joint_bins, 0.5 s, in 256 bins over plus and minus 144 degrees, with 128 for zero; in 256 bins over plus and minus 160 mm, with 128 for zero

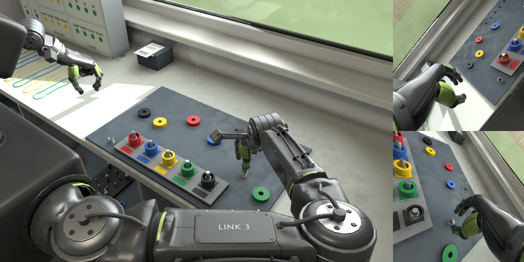R joints 95 59 -104 107 84 -44 11, 497 -198 70, -2 0 -100, 76 65 -1, 30, tips 15 24 124, 24 69 125, 6 70 125, -10 40 66, -22 39 59. L joints 77 86 -66 125 84 -65 21, 408 320 158, -2 0 -100, -94 34 1, 31, tips 15 -24 124, 24 -70 125, 6 -70 125, -10 -40 66, -21 -39 60. Torso joints 398. Base. Camera -62 -485 709, 59 48 -65, 61 -79 -2

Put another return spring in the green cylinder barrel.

128 127 125 127 128 130 128 81 128 128 128 128 128 128 128 128 128 128 128 128 128 128 128 128 128 128 128 128 128 128 81 128 128 128 128 128 128 128 128 128 128 128 128 128 128 128 127 128 128 128
